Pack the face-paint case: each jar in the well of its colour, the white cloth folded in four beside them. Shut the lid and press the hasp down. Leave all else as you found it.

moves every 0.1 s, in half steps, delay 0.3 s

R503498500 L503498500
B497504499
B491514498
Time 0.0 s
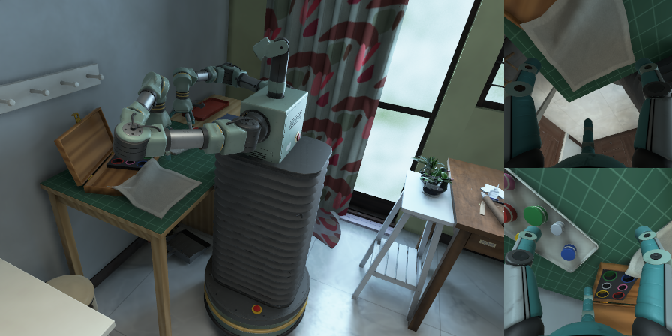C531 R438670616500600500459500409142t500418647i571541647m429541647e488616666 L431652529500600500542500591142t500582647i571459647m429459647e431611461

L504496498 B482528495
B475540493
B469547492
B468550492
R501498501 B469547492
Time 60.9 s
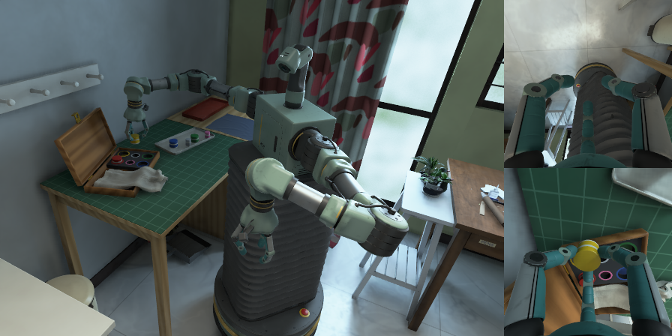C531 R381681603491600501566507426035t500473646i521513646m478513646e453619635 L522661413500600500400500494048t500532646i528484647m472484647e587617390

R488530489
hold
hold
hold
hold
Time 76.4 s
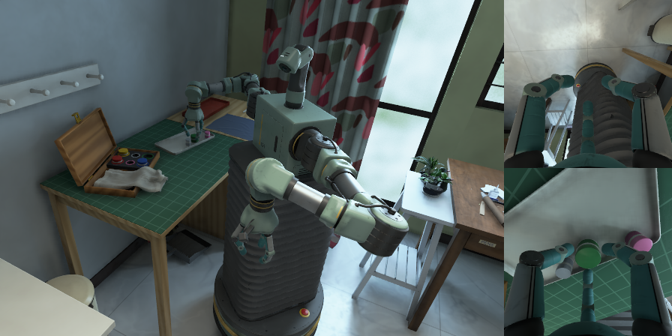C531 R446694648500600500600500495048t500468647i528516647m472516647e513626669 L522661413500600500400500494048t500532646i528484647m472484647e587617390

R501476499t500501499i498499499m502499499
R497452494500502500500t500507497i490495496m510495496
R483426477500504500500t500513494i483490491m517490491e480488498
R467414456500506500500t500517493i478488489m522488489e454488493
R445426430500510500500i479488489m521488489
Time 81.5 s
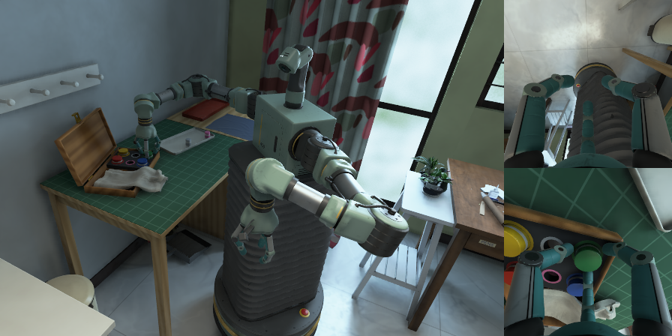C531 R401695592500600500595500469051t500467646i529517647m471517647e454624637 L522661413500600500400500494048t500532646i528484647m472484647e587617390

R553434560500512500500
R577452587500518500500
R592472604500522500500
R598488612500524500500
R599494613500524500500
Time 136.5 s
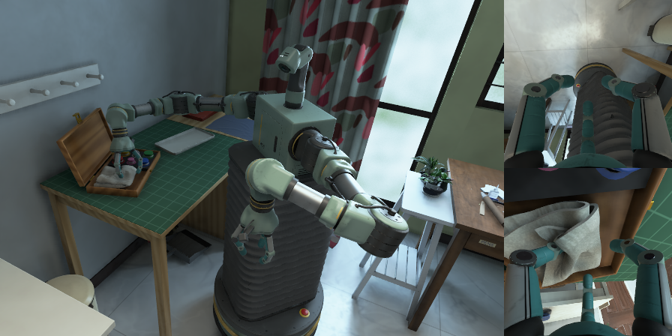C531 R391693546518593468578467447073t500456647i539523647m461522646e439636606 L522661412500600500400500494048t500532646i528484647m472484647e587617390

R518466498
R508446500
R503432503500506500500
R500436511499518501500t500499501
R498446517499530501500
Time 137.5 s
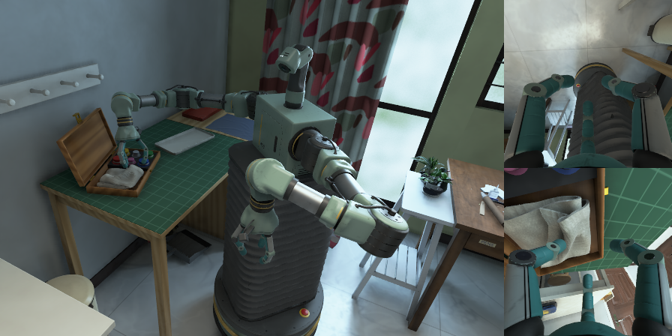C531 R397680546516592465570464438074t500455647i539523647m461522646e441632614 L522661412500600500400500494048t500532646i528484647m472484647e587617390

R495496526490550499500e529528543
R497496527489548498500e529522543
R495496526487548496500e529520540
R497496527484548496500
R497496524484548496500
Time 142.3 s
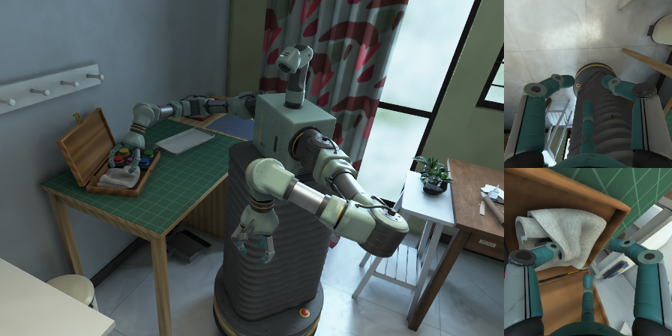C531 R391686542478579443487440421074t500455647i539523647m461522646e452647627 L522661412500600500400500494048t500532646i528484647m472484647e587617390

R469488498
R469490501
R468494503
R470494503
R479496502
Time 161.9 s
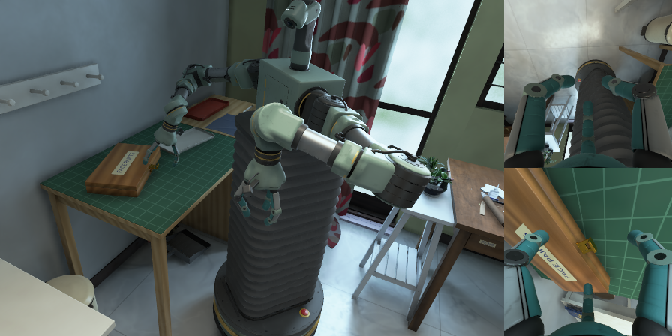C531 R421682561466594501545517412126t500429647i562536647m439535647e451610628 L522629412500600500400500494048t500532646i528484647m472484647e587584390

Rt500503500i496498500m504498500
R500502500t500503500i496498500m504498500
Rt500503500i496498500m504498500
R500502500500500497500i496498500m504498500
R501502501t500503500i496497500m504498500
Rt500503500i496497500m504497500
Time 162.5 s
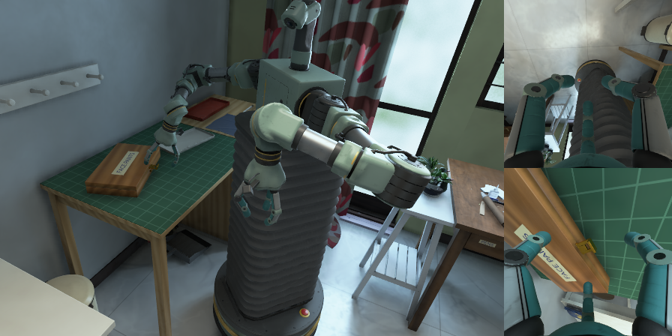C531 R421682561466594501545517412117t500432647i557533647m443533647e451611628 L522629412500600500400500494048t500532646i528484647m472484647e587584390

R501502501t500503500i496497500m504497500
Rt500504500i496498500m504497500
R501502501t500504500i496498500m505498500
Rt500504500i496498500m505498500
R501502501t500504500i496498500m505498500
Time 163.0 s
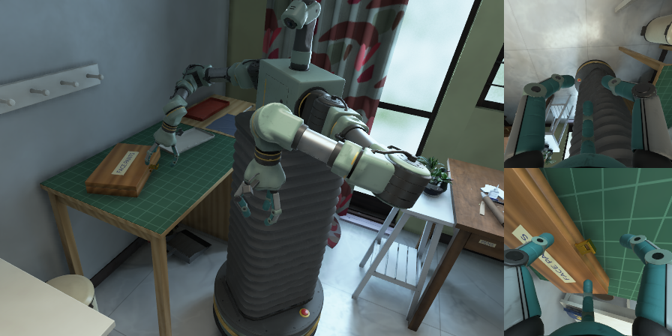C531 R421683561467595501545516412105t500437647i552530647m448529647e451611628 L522629412500600500400500494048t500532646i528484647m472484647e587584390

Rt500504500i496497500m504497500
R500502500500500497500t500504500i496497500m504497500
Rt500504500i496497500m504497500
R500502500t500504500i496498500m504498500
Ri496498500m504498500
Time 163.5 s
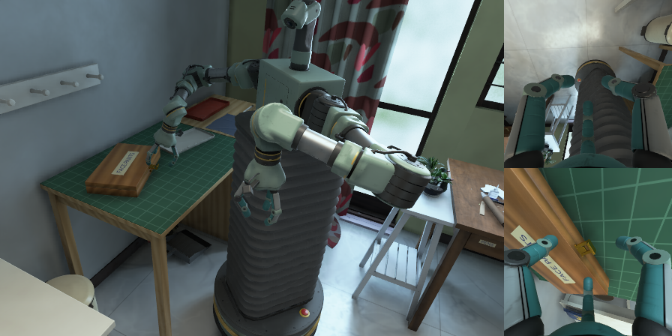C531 R421684561467595501545516412093t500443647i546527647m455526647e451611628 L522629412500600500400500494048t500532646i528484647m472484647e587584390

R501500501t500504500i496498500m504498500
R501500501t500504500i496498500m504498500
R501502501t500505500i496498500m504498500
Rt500505500i496498500m504498500
Rt500505500i496498500m504498500
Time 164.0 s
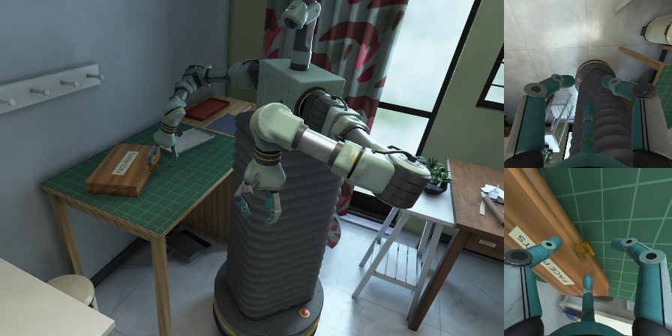C531 R421684561469595501545516412081t500448647i541523647m460523647e451612628 L522629412500600500400500494048t500532646i528484647m472484647e587584390

Rt500505500i496497500m504497500
Rt500505500i496497500m504497500
Rt500505500i496497500m504497500
Rt500505500i495498500m505498500
Rt500505500i495498500m505498500
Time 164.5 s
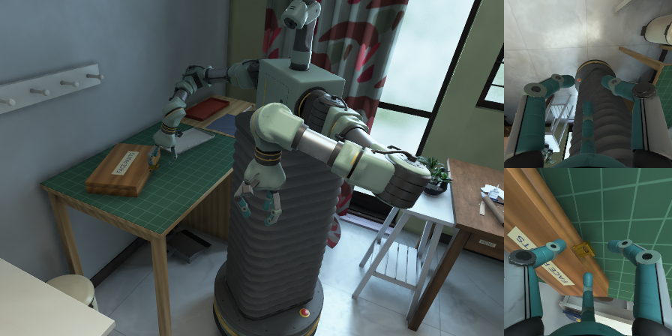C531 R421685561469595501545516412068t500455647i536521647m465520647e451612628 L522629412500600500400500494048t500532646i528484647m472484647e587584390

Rt500506500i495498500m505498500
Rt500506500i495497500m504497500
Rt500506500i495497500m504497500
Rt500506500i495497500m504497500
Rt500506500i495497500m504498500
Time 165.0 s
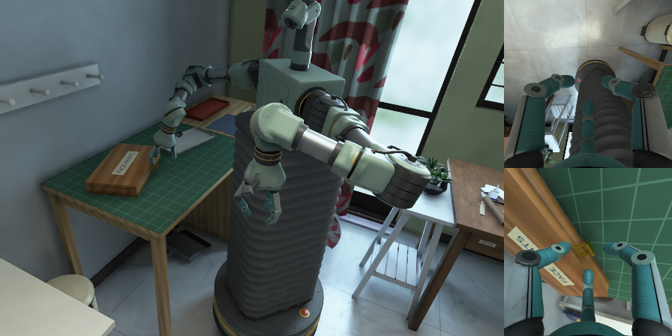C531 R421685561469595501545516412053t500463647i529517647m472517647e451612628 L522629412500600500400500494048t500532646i528484647m472484647e587584390

Rt500506500i495497500m504498500
Rt500506500i495497500m504498500
Rt500506500i495497500m504498500
Rt500506500i495497500m504498500
Rt500506500i495497500m504497500
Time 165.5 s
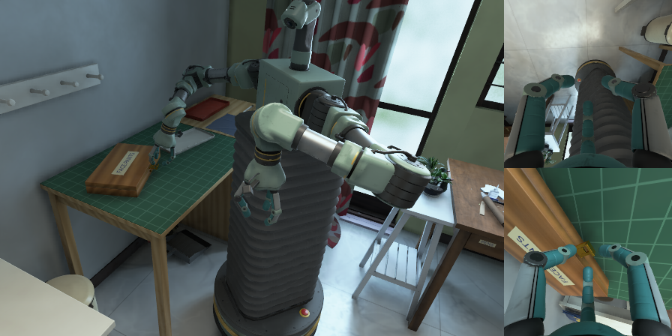C531 R421685561469595501545516412037t500472647i522513647m477513647e451612628 L522629412500600500400500494048t500532646i528484647m472484647e587584390

Rt500506500i495497500m504497500
Rt500506500i495497500m504497500
Rt500506500i495497500m505498500
Rt500506500i495497500m505498500
Rt500506500i495497500m505498500
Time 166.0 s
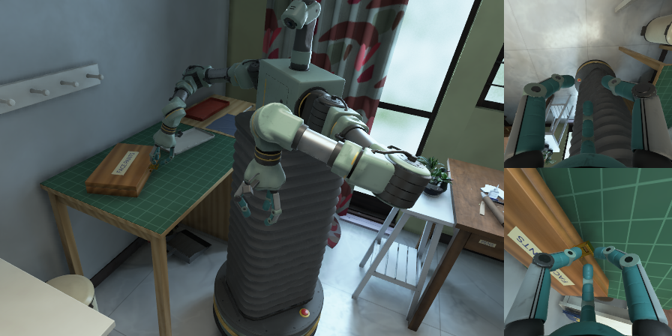C531 R421685561469595501545516412022t500481647i515509647m483510647e451612628 L522629412500600500400500494048t500532646i528484647m472484647e587584390

Rt500506500i495497500m505497500
Rt500506500i495497500m505497500
R501502501t500506500i495497500m505497500
R501516501i496497499m505497499
R500528500t500503499m502498499
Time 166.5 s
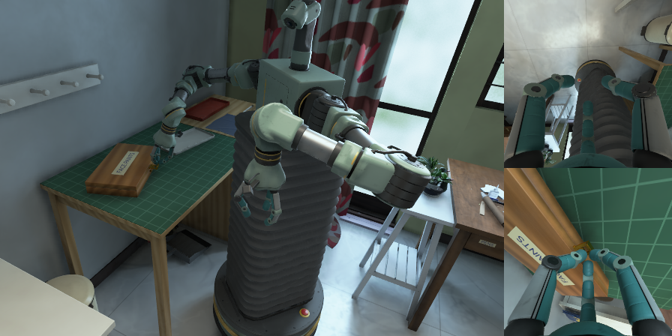C531 R421685561469595501545516412006t500490647i509505647m489507647e451612628 L522629412500600500400500494048t500532646i528484647m472484647e587584390

R499538501t500506497i493495496m506496497
R499540501m505497497
R496542502t500508496i490494494m509495495
R490542502t500517490i478486484m520488486
R483540501499500499500t500526482i468480471m531482473
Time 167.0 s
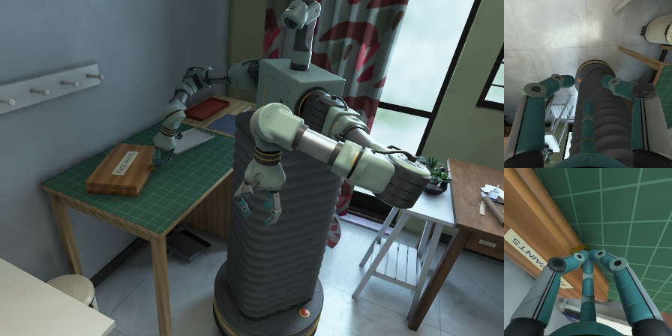C531 R421688561469595501545516412000t500494648i507504648m492505647e451614627 L522629412500600500400500494048t500532646i528484647m472484647e587584390

R479536502t500528479i466479467m532481469
R476534502t500528480m532481470
R478528504e494508486
R485522502t500527481m531481471
Ri467479468
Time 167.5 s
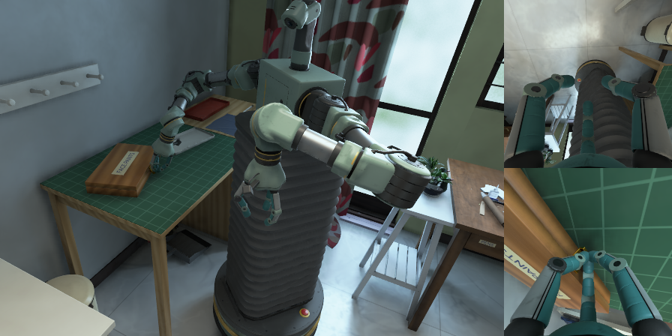C531 R418696561469595501545515412000t500496647i505504647m494504646e452618626 L522629412500600500400500494048t500532646i528484647m472484647e587584390

Rt500526481
hold
R492516503
hold
R497512503t500523484i469480471m528482475
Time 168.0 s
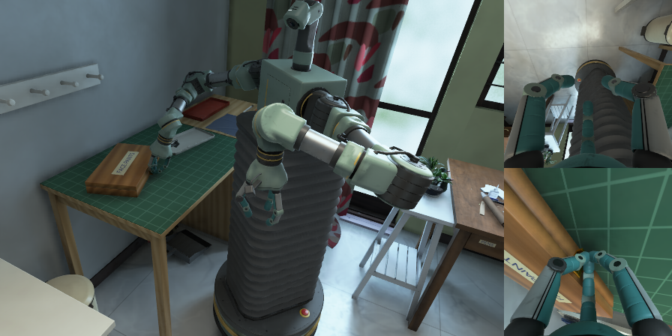C531 R416698561469595500545515412000t500496646i505505647m495504646e451618624 L523629412499600500400499494048t500532646i528484647m472484647e587585390

R511500502t500504494i488491487m510492489
R526484502501500499500t500480501i517508499m482508500
R544458502501500496500t500461502i526514500m469517501
R555426502500500492500t500466502i531518502m470518503
R561398502499500486500t500477500i523513501
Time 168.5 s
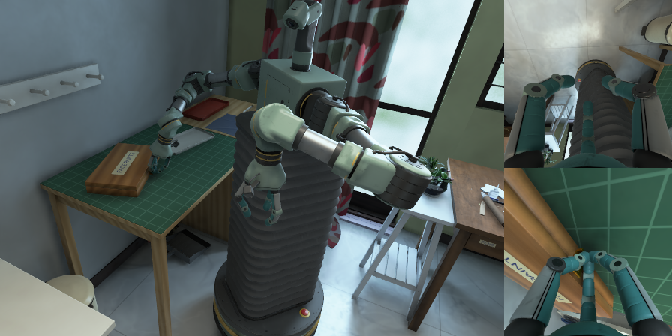C531 R417698560469595500545515412000t500494645i505504646m494504645e451618624 L522629412500600500400500494048t500532646i528484647m472484647e587585390

R558384502499500480500
R554380501501500479500
R547390500501500479500
R540408501499500483500
R531430502499498486500
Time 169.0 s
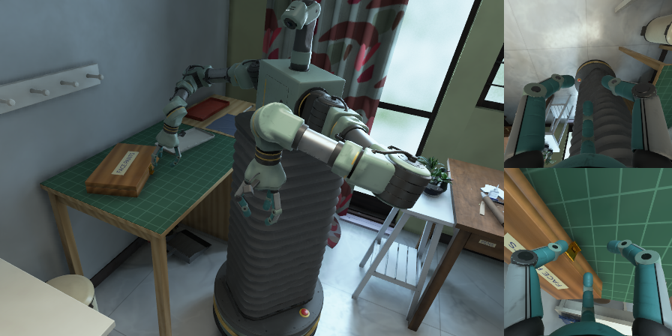C531 R426685561475597500546512412067t500458647i535520647m464521647e451612628 L522629413500600500400500494048t500532646i528484647m472484647e587585390

hold
R510478501
hold
hold
hold
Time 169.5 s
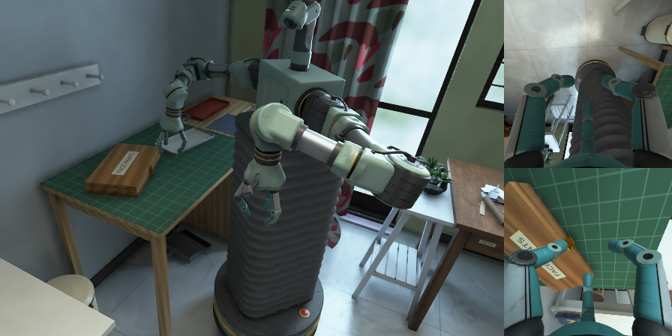C531 R433668560486599500547507412070t500457647i537521647m463521647e451604630 L522629412500600500400500494048t500532646i528484647m472484647e587585390

R501498501
hold
hold
hold
hold
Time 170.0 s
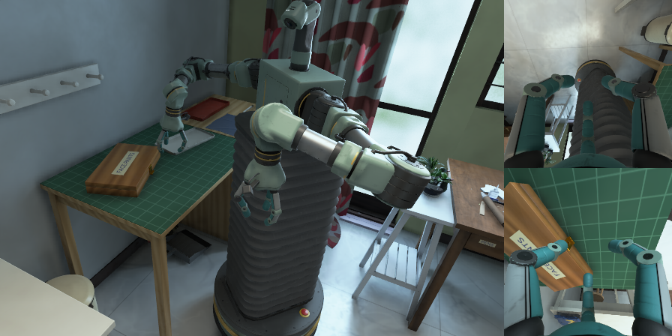C531 R433668560487599500548507412070t500457647i537521647m463521647e450603630 L522629412500600500400500494048t500532646i528484647m472484647e587585390

hold
hold
hold
hold
hold
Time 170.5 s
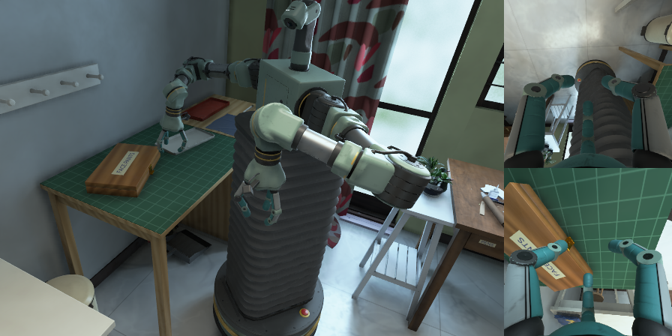C531 R433668560486599500548507412070t500457647i537521647m463521647e451603630 L522629412500600500400500494048t500532646i528484647m472484647e587585390

done
